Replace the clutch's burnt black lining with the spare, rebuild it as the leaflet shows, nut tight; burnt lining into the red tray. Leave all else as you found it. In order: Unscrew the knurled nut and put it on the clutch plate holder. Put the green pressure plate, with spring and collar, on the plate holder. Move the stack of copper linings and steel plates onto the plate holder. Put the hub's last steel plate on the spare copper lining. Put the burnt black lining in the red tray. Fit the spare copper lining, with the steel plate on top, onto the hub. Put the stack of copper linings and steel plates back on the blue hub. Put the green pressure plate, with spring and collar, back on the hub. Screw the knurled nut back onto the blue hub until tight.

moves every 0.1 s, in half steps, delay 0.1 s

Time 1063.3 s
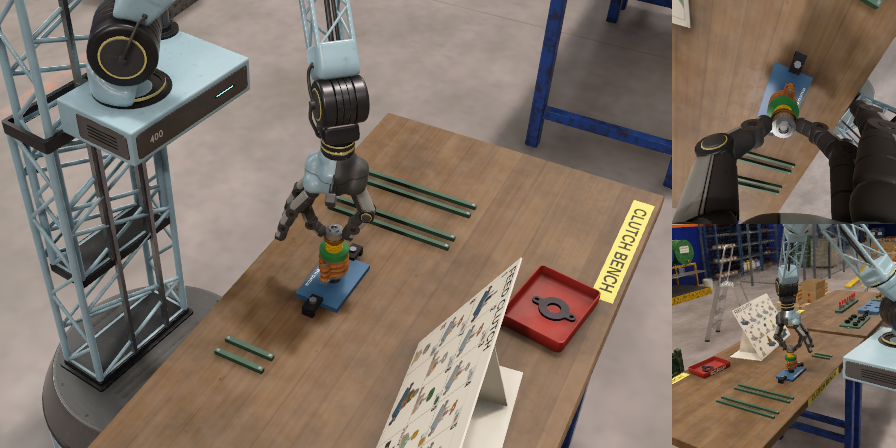C540 R504774579498600500402498522027t500474676i530595676m500523678r470594676e477618650

R501498505500534500500
R500498504500534500500
R499500502500534500500
R499500502500554500500
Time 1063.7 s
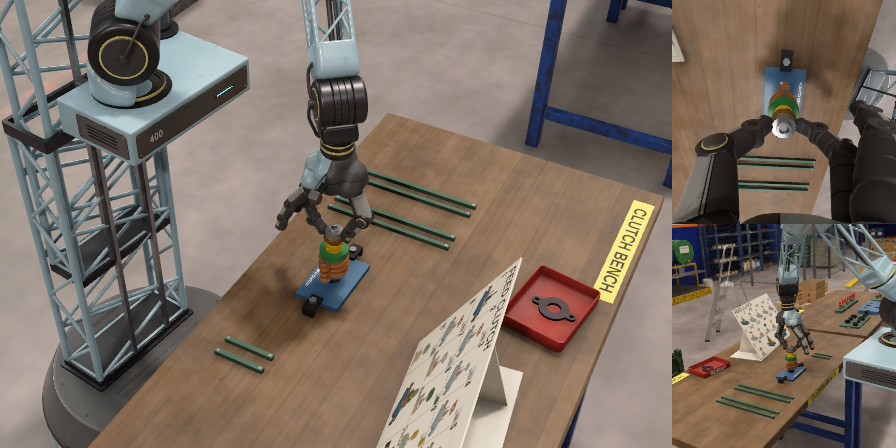C540 R504774580498600501412498547026t500474676i530595676m500524678r470594676e479620654

R499498502500582500500
R502500504500576500500e531530542
R506500506500550500500e527528537
R502500504500530500500e518520525
